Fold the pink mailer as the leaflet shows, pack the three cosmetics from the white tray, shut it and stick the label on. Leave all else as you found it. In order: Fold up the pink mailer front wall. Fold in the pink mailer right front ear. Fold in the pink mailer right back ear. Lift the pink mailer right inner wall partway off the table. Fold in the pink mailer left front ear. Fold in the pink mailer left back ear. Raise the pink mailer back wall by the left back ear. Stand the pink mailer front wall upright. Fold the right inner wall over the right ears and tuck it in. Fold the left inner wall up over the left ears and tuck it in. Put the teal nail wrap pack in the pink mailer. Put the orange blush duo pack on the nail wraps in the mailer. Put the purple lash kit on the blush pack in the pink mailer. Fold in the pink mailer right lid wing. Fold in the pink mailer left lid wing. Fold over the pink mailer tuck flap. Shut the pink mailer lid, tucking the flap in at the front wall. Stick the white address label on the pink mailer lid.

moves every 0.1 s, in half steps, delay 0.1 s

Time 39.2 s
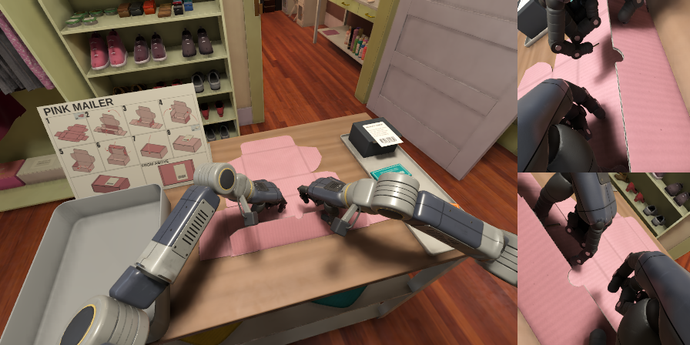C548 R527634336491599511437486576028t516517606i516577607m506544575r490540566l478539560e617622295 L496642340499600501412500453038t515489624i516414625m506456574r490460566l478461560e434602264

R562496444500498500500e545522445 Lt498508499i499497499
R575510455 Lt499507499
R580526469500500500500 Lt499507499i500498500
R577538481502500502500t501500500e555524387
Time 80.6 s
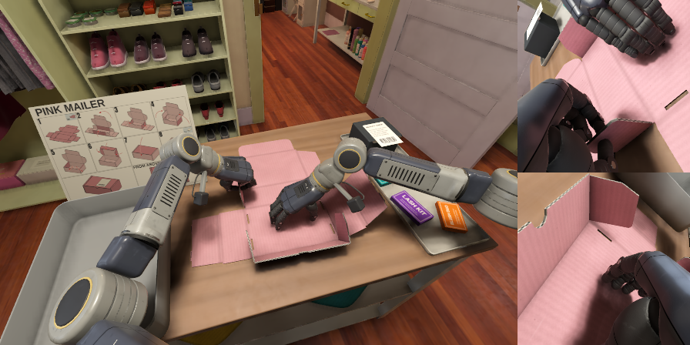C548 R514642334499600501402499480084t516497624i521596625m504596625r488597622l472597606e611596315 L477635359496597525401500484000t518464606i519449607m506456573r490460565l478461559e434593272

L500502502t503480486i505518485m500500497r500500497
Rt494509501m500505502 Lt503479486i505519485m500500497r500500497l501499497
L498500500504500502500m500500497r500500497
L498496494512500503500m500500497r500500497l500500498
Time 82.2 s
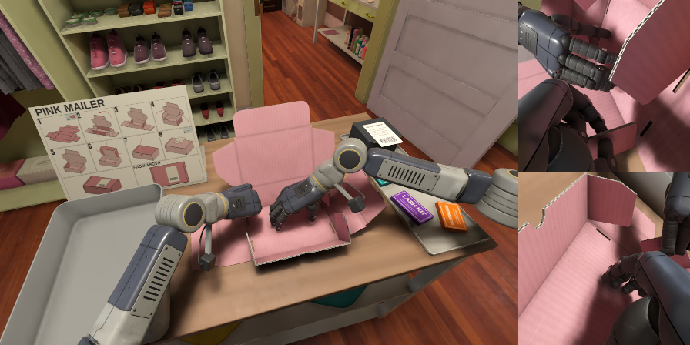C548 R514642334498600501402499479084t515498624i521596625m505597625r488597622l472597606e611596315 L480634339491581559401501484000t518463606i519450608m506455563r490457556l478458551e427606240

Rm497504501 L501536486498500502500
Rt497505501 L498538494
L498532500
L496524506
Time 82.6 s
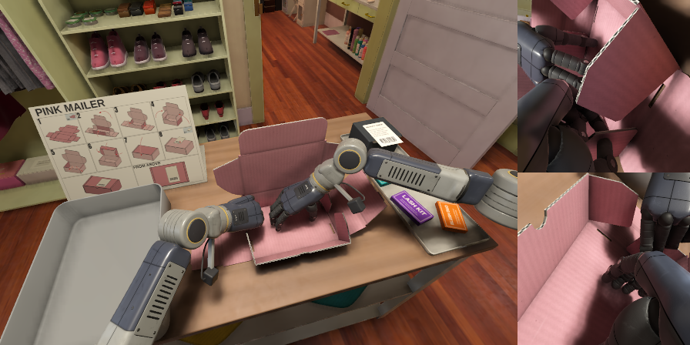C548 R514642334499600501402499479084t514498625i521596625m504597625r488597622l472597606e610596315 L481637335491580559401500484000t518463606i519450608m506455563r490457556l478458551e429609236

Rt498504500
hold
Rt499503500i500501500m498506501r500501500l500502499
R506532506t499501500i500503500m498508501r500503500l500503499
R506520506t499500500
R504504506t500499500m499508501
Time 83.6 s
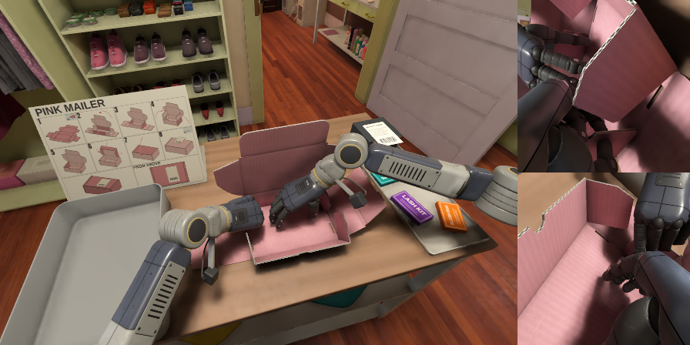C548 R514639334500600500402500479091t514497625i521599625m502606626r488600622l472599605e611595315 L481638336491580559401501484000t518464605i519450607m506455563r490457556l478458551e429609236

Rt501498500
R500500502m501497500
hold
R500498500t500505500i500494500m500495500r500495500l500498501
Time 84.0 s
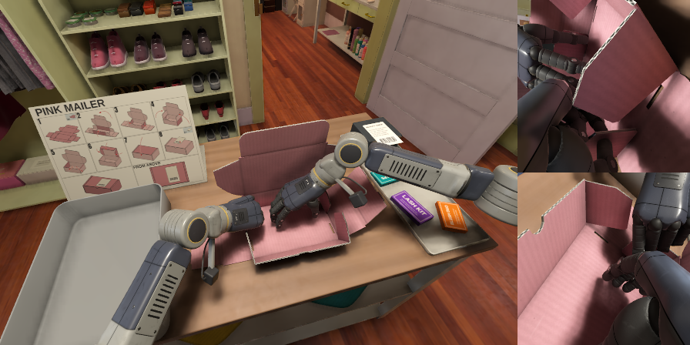C548 R514639334500600500402500479090t515494624i521599625m504600625r488600622l472599605e611594315 L481638336491580559401500484000t518464605i519450607m506455563r490457556l478458551e429609236

R502490500500506502500t500512500i500487500m500488500r500488500l500493503
R504478500500516504500i500488500m500488500r500488500l500493503
R506464500500524506500t500510500i500488500m500488500r500488500l500493503e526484500
R506456496500532508500t500511500i500488500m500488500r500488500l501489502e534480498
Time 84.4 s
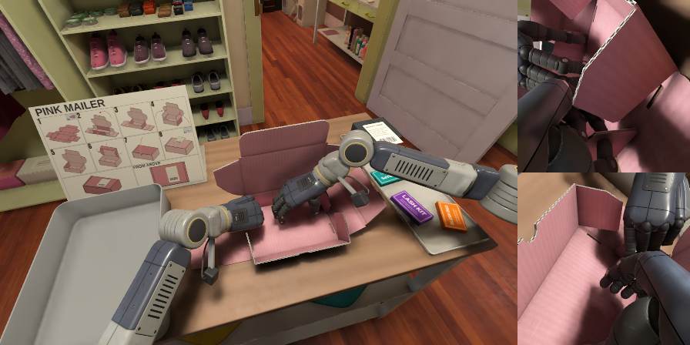C548 R515634334497600500401497489065t515506625i521585625m504587625r488587622l472592608e614593315 L481638336491580559401500484000t518464605i519450607m506455563r490457556l478458551e429609236

R509458483498540508500t500511500i500488500m500488500r500488500l501485501
R512464467498546508500t500510500i500490500m500488500r500489500l500488500
R513470457498548506500t500509500i500495500m500495500r500495500l500491499
R513474451498548506500t500503500i500497500m500496500r500496500l500496500
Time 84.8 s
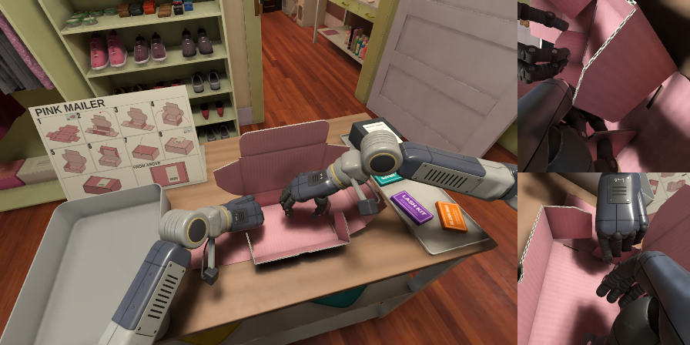C548 R517626330492600501402492517041t515517625i521573625m504574625r488574622l473577609e621590314 L481638336491580559401500484000t518464605i519450607m506455563r490457556l478458551e429609236

R511474451498548508500t500503500
R511476451496548508500t500503499i500497499l500499500
R511486453494550508500t501510498i500494499m500497499e494508500
R509498452494550508500t500501500i500501500m500500499e480514503
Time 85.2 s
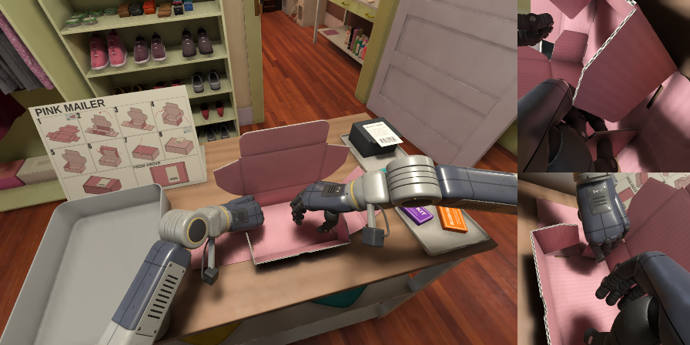C548 R520621317487599503418487555031t515524624i521569625m504571625r488572622l473574609e625591312 L481638336491580559401500484000t518464605i519450607m506455563r490457556l478458551e429609236

R507504452494548508500i500502501m500501500e468522506
R505506456494546508500
R504512464496542508500
R504514474496536506500
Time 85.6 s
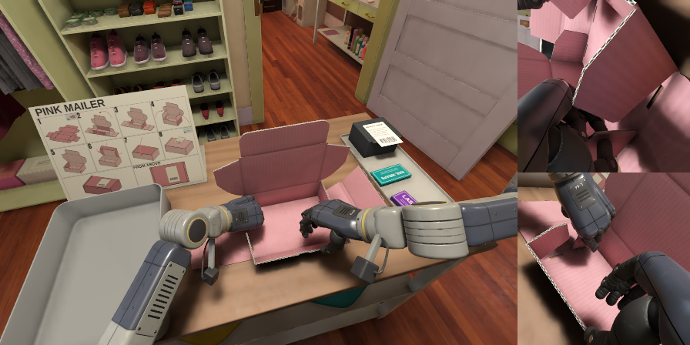C548 R521622309482598504439486578034t515523624i521571626m504572625r488572622l473574609e619595313 L481638336491580559401500484000t518464605i519450607m506455563r490457556l478458551e429609236

R501518486498526504500
R500520494500516502500
R500514498500508500500
hold
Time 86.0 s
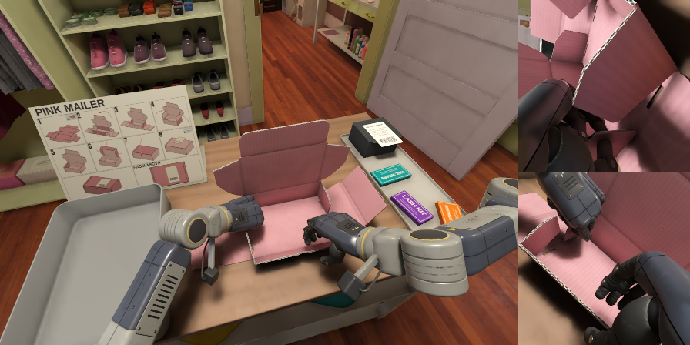C548 R521625306480598506454485588034t515522624i521571626m504572625r488572622l473574609e612600313 L481638336491580559401500484000t518464605i519450607m506455563r490457556l478458551e429609236

R500500502500500500500
R500500502
R500504504t500506500i500494500m500495500r500495500l500495500
R499518512e514498497
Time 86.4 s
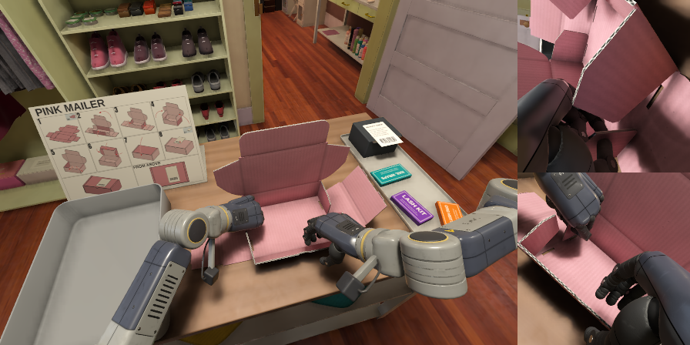C548 R521625306480598507454485588034t515522624i521571626m504572625r488572622l473573609e612600313 L481638336491580559401500484000t518464605i519450607m506455563r490457556l478458551e429609236

R501530522498498500500i500494500m500495500r500495500l500495500
R500534528498496500500t500505500i500494500m500495500r500495500l500495500
R501532524t500504500i500494500m500495500r500495500l500495500
R499518514500498500500t500504500i500494500m500495500r500495500l500495500
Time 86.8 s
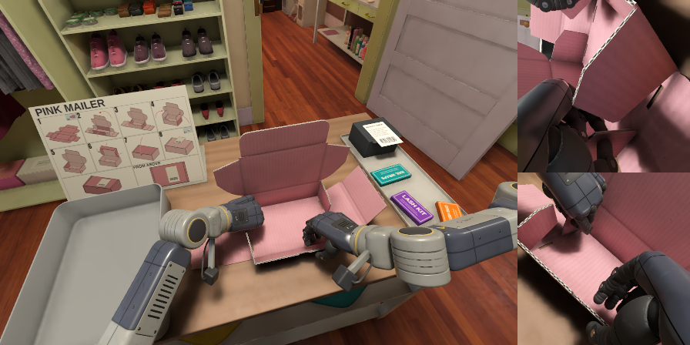C548 R521632311480598505453486587017t515530625i521562626m504564625r488564622l472566609e618601310 L481638336491580559401500484000t518464605i519450607m506455563r490457556l478458551e429609236

R500506506t500505500i500494500m500495500r500495500l500495500
Rt500505500i500494500m500495500r500495500l500495500
Rt500505500i500493500m500495500r500495500l500495500
Rt500505500i500494500m500495500r500494500l500495500
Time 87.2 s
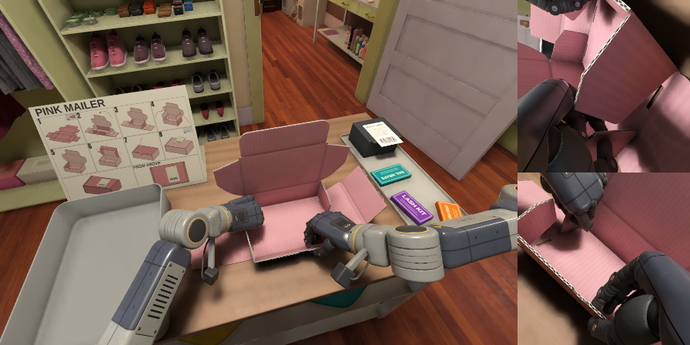C548 R521633312480598505452486587007t515535625i521555626m504558625r488558622l472559609e618602310 L481638336491580559401500484000t518464605i519450607m506455563r490457556l478458551e429609236

Rt500500499i500498499m500495500r500494500l500495500
Ri500499499m500495500r500495500l500495500
Rt500509497i500492497m500499499r500493500l500493500
Rt501521494i499488496m500498498
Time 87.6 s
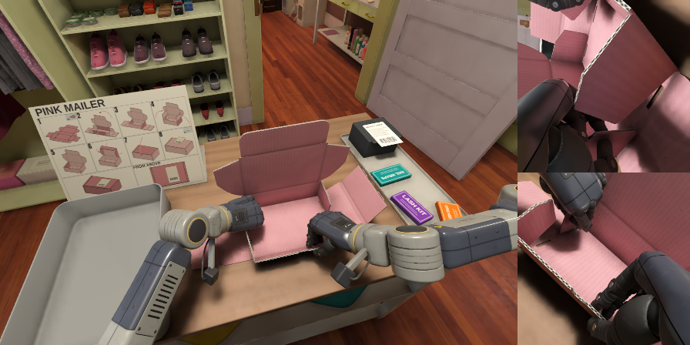C548 R521633312480598505452485587004t515534624i521552626m504552625r487551622l472553609e618602310 L481638336491580559401501484000t518464605i519450607m506455563r490457556l478458551e429609236

Rt503531488i498484493m500496497
Rt503531486i498482492m500495497l501498500
Rt503527488i500478491
R500502500t503525489i503477491r501495497
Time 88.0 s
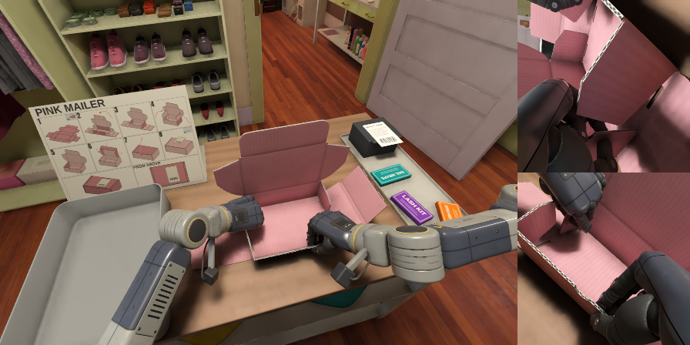C548 R521633312480598506453485587000t517540624i520555627m504552623r487548622l472549609e618602310 L481638336491580559401500484000t518464605i519450607m506455563r490457556l478458551e429609236

R498500504496498498500t501524489
R496498508t499525488i498479491r501497498
R495496514494500500500
R493494518494500500500r500500501
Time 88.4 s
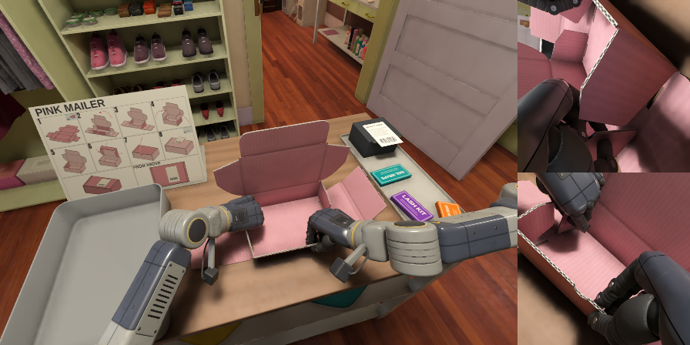C548 R521632313481598504452487587000t518539624i522554627m504550623r488545620l473549609e618601310 L481638336491580559401500484000t518464605i519450607m506455563r490457556l478458551e429609236

R493496520494498500500 L498520504500496506500
R493496518494498500500t497526488i496479491m501499500r500499500 L498520504503490512500
R495498514 L500520502511486517500
R497498510 L500520500519484519500
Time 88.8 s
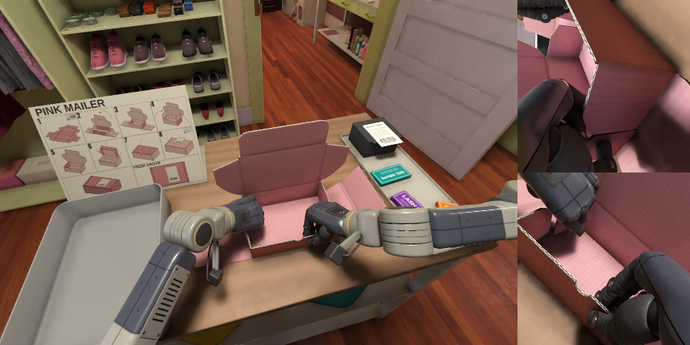C548 R520631317481598500452491587000t518540624i521554627m505550623r488545621l473549609e618600311 L481638336481576562403494477000t517464605i520450607m506455563r490457556l478458551e429610235

L500520498527486518500
R500500502500500500500t497524489i499478490m500498499r500499499 L500518496531488516500e535548448
L500518496533492512500
L500518496530498508500
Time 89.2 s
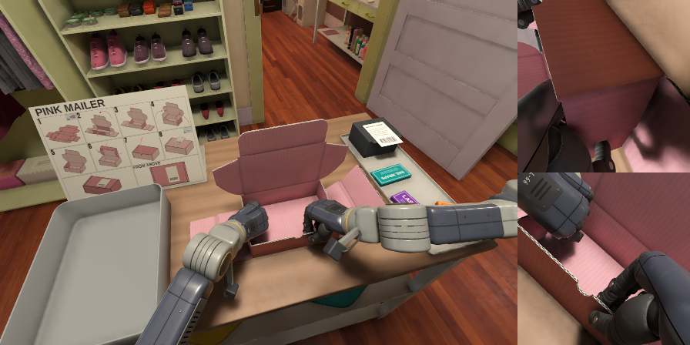C548 R520631318481598500452491587000t518540624i520554627m505550623r488545621l473549609e619600311 L480638337469560574406490468000t515464606i519450607m506455563r490457556l478458551e433616228

L498516496518500505500
hold
Rt496524489r501498499
L498516500502498502500
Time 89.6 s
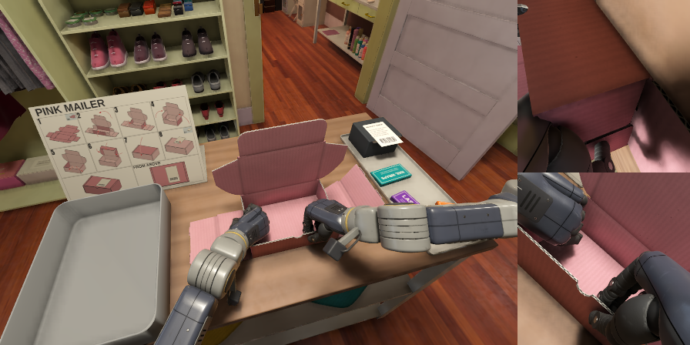C548 R520631318481598500452491587000t517540624i520554627m505550623r488545621l473549609e619600311 L481638337468551580406492468000t514464606i519450607m506455563r490457556l478458551e437620222

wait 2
Rt497518493i499483493
Rt499506498i500494498m500499500r500499500
Rt500499500i501501500m500501500r500501500l500501500
R500500500t501498500i502502500m500502500r500502500l500503500
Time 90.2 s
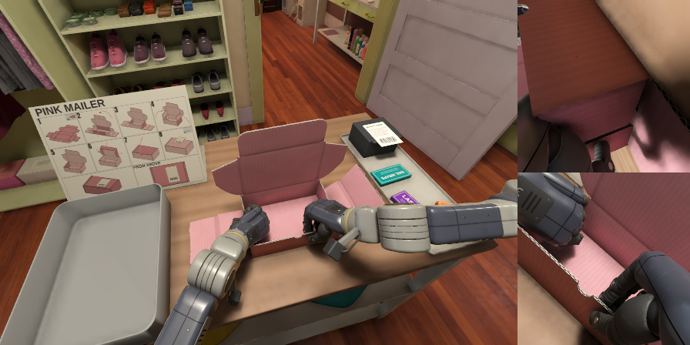C548 R520631318481598500452491587000t517540624i518554627m505551624r488546621l473549609e618600311 L481638337468551580406492468000t514464606i519450607m506454563r490457556l478458551e437620222

Rt500497500i500503500m500503500r500504500l500504500
Rt500496500i500504500m500504500r500505500l500505500
Rt499487500i500514499m500513501r500520502l499515501
Rt499482500i501518499m500516501r500523501l499523500
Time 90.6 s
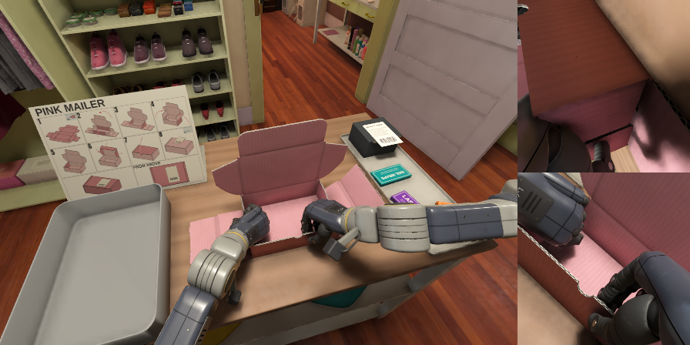C548 R520631318481598500452491587006t517536624i520558627m504555624r488550621l473554609e618600311 L481638337468551580406492468000t514464606i519450607m506454563r490457556l478458551e437620222

Rt498486500m500517501r500518500l500519500
Ri501507499r500510499l501511499
Rr500505499l501505499
hold
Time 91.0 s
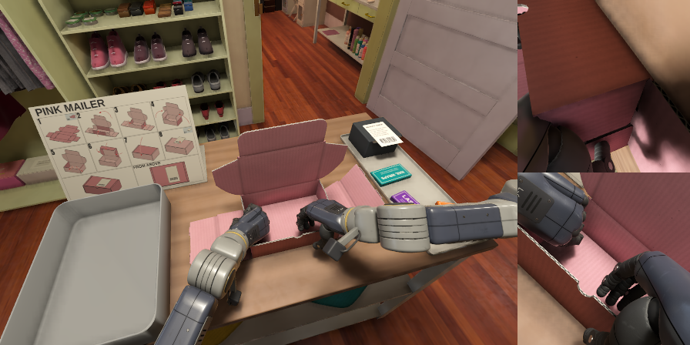C548 R520631318481598500452491587039t515520624i521575625m504573625r488572622l472575609e618600311 L481638337468551580406492468000t514464606i519450607m506454563r490457556l478458551e437620222

R500496500500498500500
R502484498502494500500e508482506
R506468496508490500500
R512452495512482501500 L496514500506498504500
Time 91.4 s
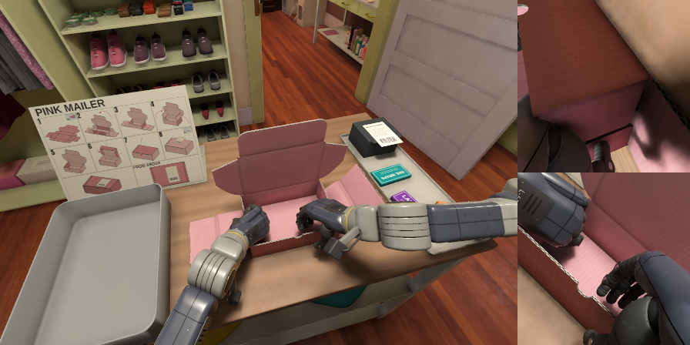C548 R520630318481598500450491586040t515520624i521575625m504574625r488574621l473577609e619598311 L481638337468551580406492468000t514464606i519450607m506454563r490457556l478458551e437620222

R516440497516476503500 L496510500510498505500
R526446508516470503500 L496508502514498505500
R535458520514464503500 L496506504518498505500
R540466529514458503500e589466457
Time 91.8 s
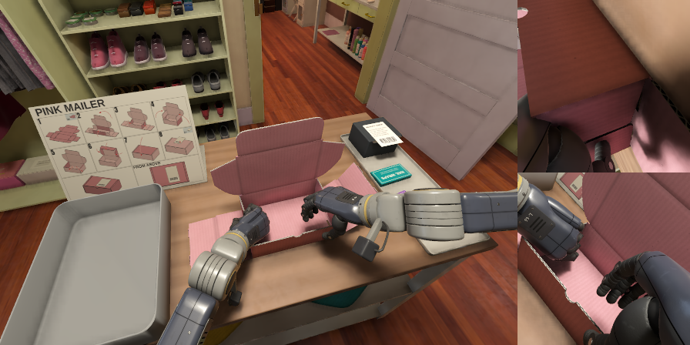C548 R525618319479597508434480572040t515520624i521575625m504574625r488575621l473577609e632591308 L481637337467548582406493467000t515464606i520450607m506454563r490457556l478458551e439622220

R542470531514458503500e583464453 L498510500510500505500
R542472533514458503500e569466454
R544474535514458503500 L496512500
R552480537510458503500
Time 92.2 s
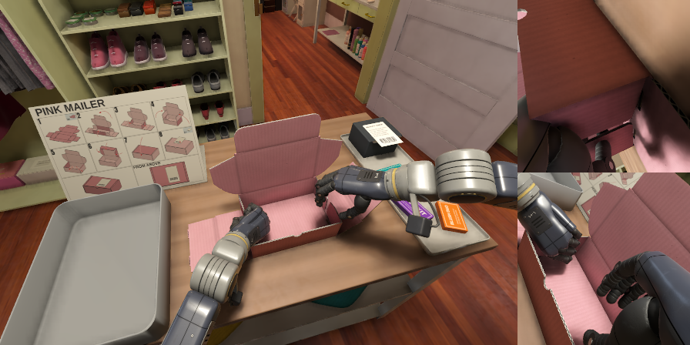C548 R534611326474596510416472546040t515520624i521575625m504574625r488575621l473577609e647583299 L481637337467546582406493466000t515464606i520450608m506454563r490457556l478458551e439622220

R560484540506458502500
R566490542504456502500
R570496540502454500500
R572498540500454500500
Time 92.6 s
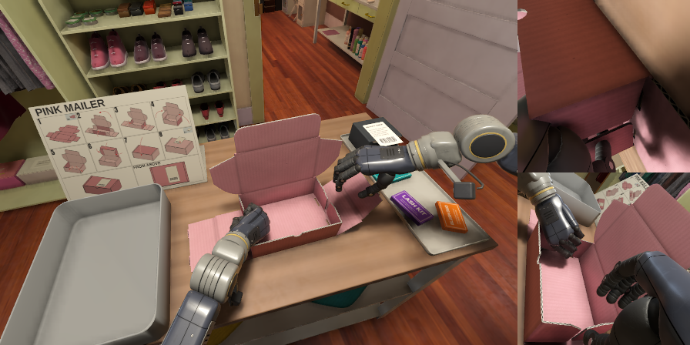C548 R548608336470595505406469516040t515520624i521575625m504574625r488575621l473577609e651589292 L481637337467546582406493466000t515464606i520450608m506454563r490457556l478458551e439622220

R574498541500456500500
R572500538500460502500e485496519
R570506534500466504500e487492517
R567522524499478510500e494514500
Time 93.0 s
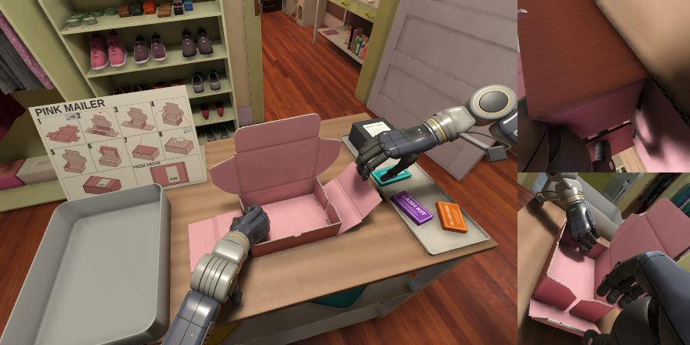C548 R564608344467594496406467487040t515520624i521575625m504574625r488575621l473577609e648590295 L481637337467546582406493466000t515464606i520450608m506454563r490457556l478458551e439622220

R559540514497492514500e499536484
R538548506497498514500e499540480
R514542501497500512500e495532488
R500526500
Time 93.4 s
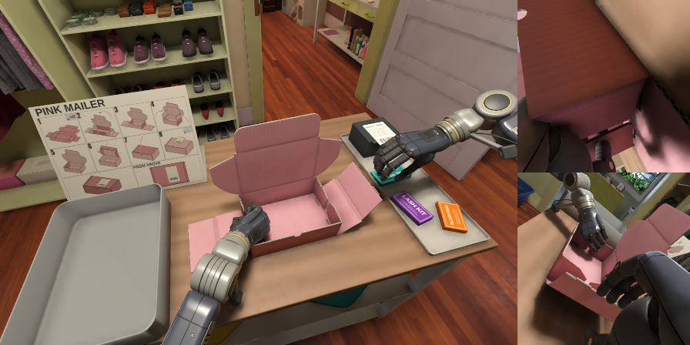C548 R574615347459591492411458482040t515520624i521575625m504574625r488575621l473577609e648596292 L481637337467546582406493466000t515464606i520450608m506454563r490457556l478458551e439622220

R498508500500500500500
R498500498 L496512500
hold
R498502500
R496518508500498502500
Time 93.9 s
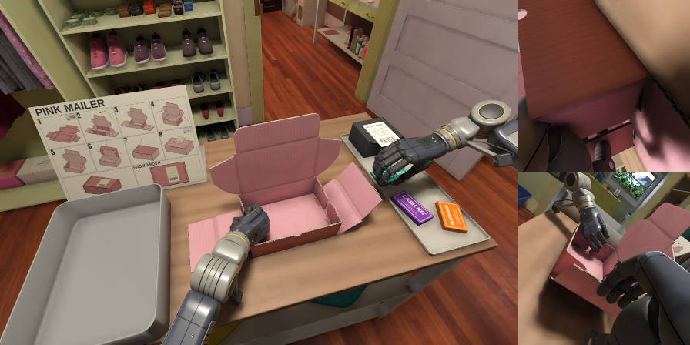C548 R574618347457590491412456482040t515520624i521575625m504574625r488575621l473577609e647598291 L481637337467546582406493466000t515464606i520450608m506454563r490457556l478458551e439622220

R487534513500494506500
R471534510498494508500
R456524501498496508500
R442510492500498506500e479514511
